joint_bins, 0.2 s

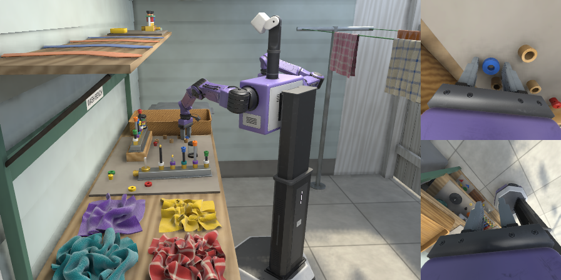R joints 141 94 59 117 42 140 43, 382 -430 272, 0 0 -100, -95 -32 0, 33. L joints 97 -7 27 44 -12 -68 58, 627 68 24, 1 0 -100, -19 98 0, 50. Torso joints 812. Base. Camera -924 1494 749, 64 -69 -33, -73 -68 0

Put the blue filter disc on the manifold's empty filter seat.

128 128 128 128 128 128 128 90 129 129 128 130 128 130 127 28 128 128 128 128
